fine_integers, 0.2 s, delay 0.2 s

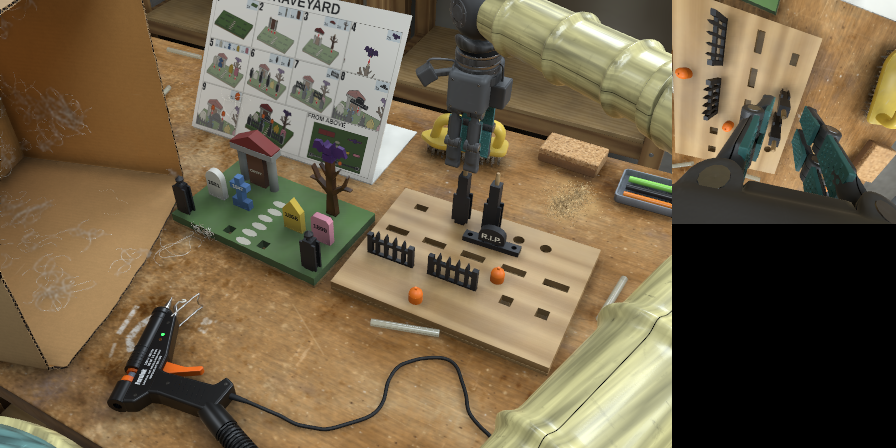R 831 -361 160, 0 0 -100, 91 -42 0, 33. Base. Camera -54 -280 782, 74 11 -66, 11 -99 -4
83097,-36121,16026,-26436,-16949,-68,3333,0,0,0

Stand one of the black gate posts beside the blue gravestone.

83114,-36133,11839,-26389,-17021,19,3334,-2,1,0
